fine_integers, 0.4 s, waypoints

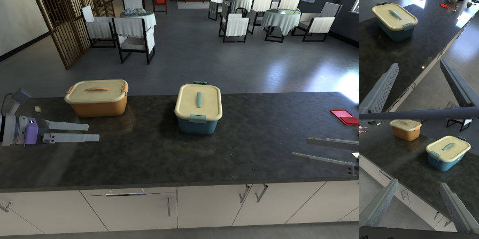R 322 -323 406, 68 54 -49, 59 -81 -7, 80. L 417 240 390, 46 -72 -53, -73 -64 23, 80. Camera 47 -3 742, 76 -3 -65, -4 -100 0
32157,-32287,40562,-23296,-7037,-13184,8000,41705,23986,39037,21810,-8230,10404,8000

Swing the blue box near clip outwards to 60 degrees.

32841,-31723,40806,-23470,-7212,-12866,8000,41405,23980,39418,21808,-8257,10429,8000
